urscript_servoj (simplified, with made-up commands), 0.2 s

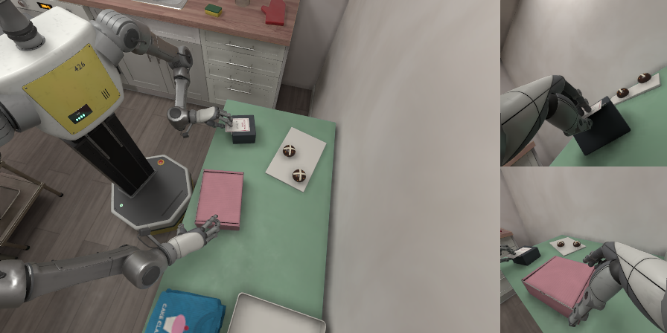R joints 89 57 -126 102 50 23 79, 613 -103 160, -32 57 -76, 78 61 13, 104, tips 9 -10 133, 25 112 135, 6 112 135, -12 113 131. L joints -7 46 -53 119 -66 -93 104, 431 349 80, 62 45 -64, -51 -38 -77, 12, tips 16 -35 134, 26 -62 136, 7 -64 135, -11 -43 72. Torso joints 804. Base. Camera 829 -201 976, -19 41 -89, 85 52 6
right: servoj([1.5616, 1.0003, -2.2030, 1.7837, 0.8705, 0.4013, 1.3742])
right: rq_move(0)
right: set_thumb([0.009, -0.010, 0.133])
right: set_index([0.025, 0.112, 0.135])
right: set_middle([0.006, 0.112, 0.135])
right: set_ring([-0.012, 0.113, 0.131])
left: servoj([-0.1162, 0.8045, -0.9328, 2.0789, -1.1576, -1.6198, 1.8066])
left: rq_move(226)
left: set_thumb([0.016, -0.035, 0.134])
left: set_index([0.026, -0.062, 0.136])
left: set_middle([0.007, -0.064, 0.135])
left: set_ring([-0.011, -0.043, 0.072])
set_torso([0.804])
set_base([0.000, 0.000, 0.0000])

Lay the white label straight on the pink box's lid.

right: set_thumb([0.009, -0.011, 0.133])
left: servoj([-0.1180, 0.8029, -0.9353, 2.0865, -1.1611, -1.6253, 1.8002])
left: rq_move(249)
left: set_thumb([0.017, -0.040, 0.134])
left: set_index([0.026, -0.056, 0.136])
left: set_middle([0.007, -0.059, 0.135])
left: set_ring([-0.011, -0.044, 0.071])
set_base([0.000, 0.000, 0.0001])
